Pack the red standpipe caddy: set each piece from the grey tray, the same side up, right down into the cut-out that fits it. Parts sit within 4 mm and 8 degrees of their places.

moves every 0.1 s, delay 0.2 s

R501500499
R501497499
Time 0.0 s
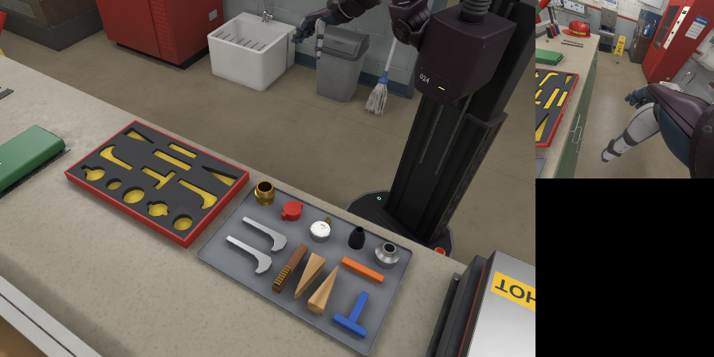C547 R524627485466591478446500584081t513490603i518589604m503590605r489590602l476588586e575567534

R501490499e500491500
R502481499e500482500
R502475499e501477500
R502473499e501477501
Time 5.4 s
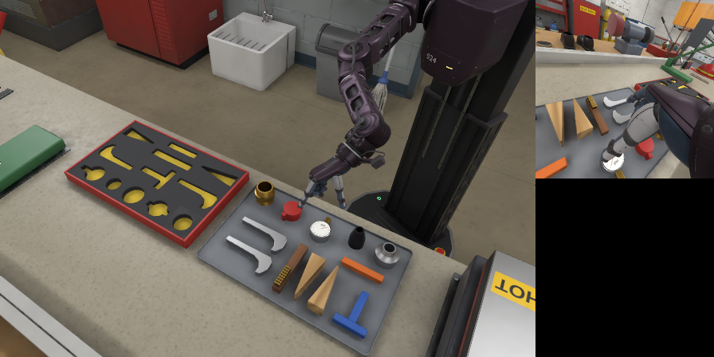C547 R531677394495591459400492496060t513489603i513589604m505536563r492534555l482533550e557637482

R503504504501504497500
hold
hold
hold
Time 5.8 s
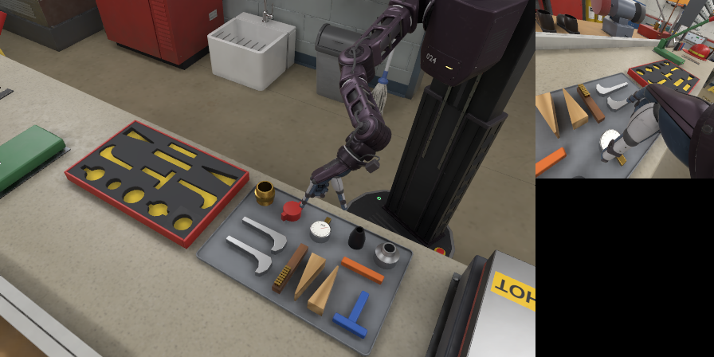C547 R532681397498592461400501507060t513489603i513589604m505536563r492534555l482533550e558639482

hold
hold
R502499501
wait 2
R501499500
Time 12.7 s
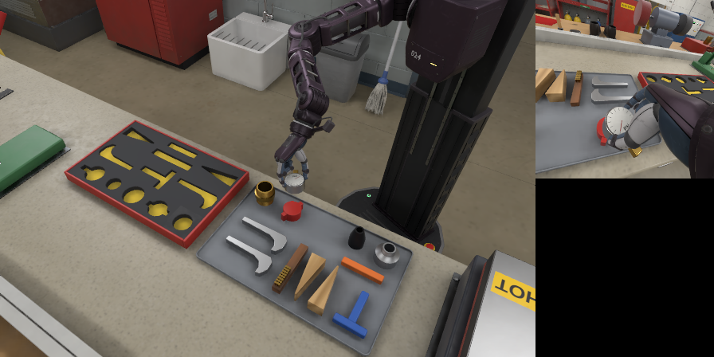C547 R515685422520590460410502457032t513507604i512567605m505537554r491536547l482535543e526639518

B528454518
B531450520
B533447521
B534444522
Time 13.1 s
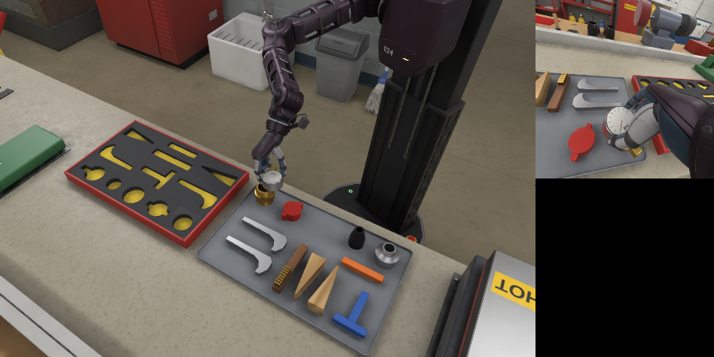C547 R500685425522589461412502452032t513507604i512567605m505537554r491536547l482535543e507639520

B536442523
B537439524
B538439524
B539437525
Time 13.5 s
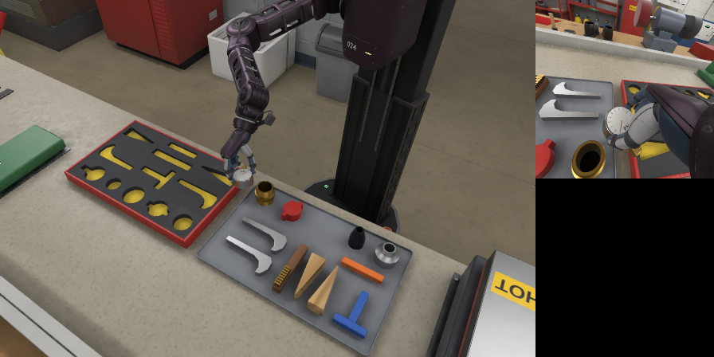C547 R480685426525589463416502447032t513507604i512567605m505537554r491536547l482535543e481639522

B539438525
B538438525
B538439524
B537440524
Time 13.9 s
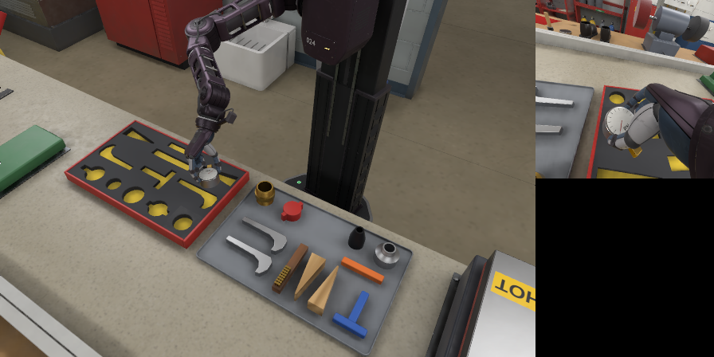C547 R457686427528589465420502440032t513507604i512567605m505537554r491536547l482535543e452639522

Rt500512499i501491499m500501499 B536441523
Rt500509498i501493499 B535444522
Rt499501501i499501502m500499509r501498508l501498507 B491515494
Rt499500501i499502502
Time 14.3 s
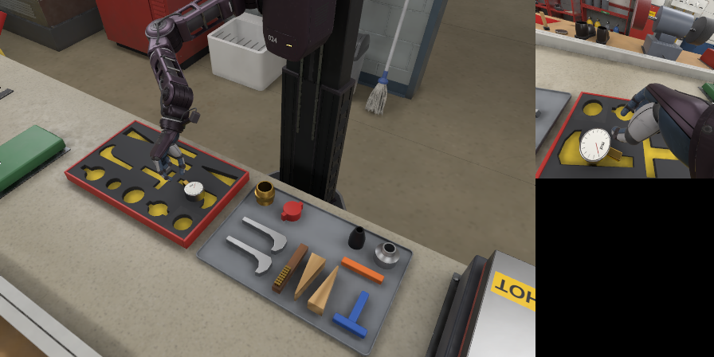C547 R436685426530589467424502435011t513522603i514553603m505538553r491536547l482535543e424639521

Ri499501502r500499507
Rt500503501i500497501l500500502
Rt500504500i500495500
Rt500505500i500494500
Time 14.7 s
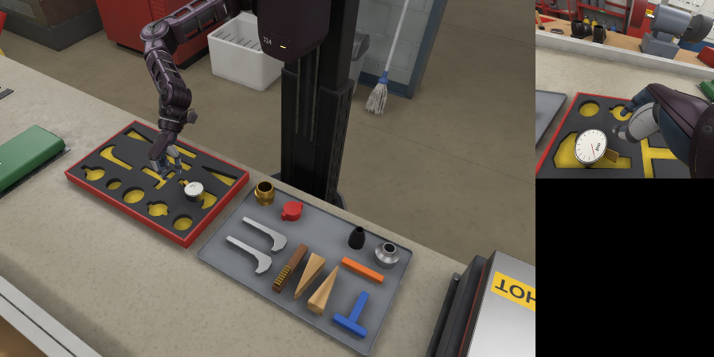C547 R444684426528590466423500437009t512523604i513554605m505536562r492534555l482533550e425638521

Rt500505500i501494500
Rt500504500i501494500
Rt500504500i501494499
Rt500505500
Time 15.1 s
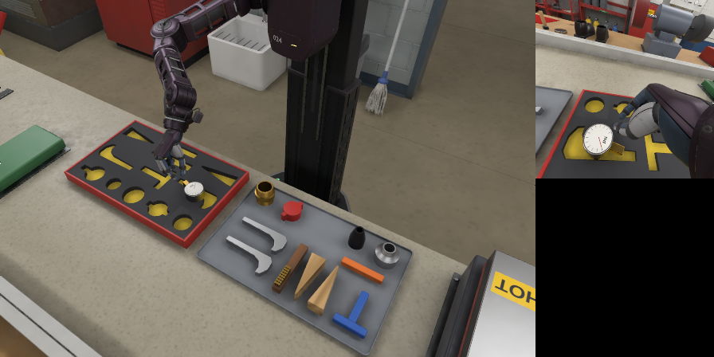C547 R440686427530589466423502436002t513528604i513548606m505536562r491534555l482533550e429639522

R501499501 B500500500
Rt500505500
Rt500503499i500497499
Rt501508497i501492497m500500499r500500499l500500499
